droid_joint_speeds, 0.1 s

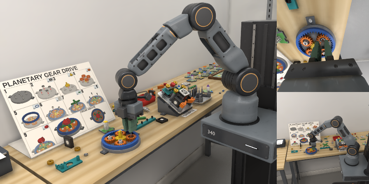R joints 26 29 102 0 49 -39, 476 -200 63, -1 0 -100, -24 97 0, 13. Torso joints 475. Base. Camera 1013 544 482, -59 -75 -29, -77 63 -7

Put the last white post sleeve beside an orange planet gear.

[0.00, 0.05, 0.01, 0.00, -0.05, 0.00, 0.94, 0.000, 0.000, 0.000, 0.00]
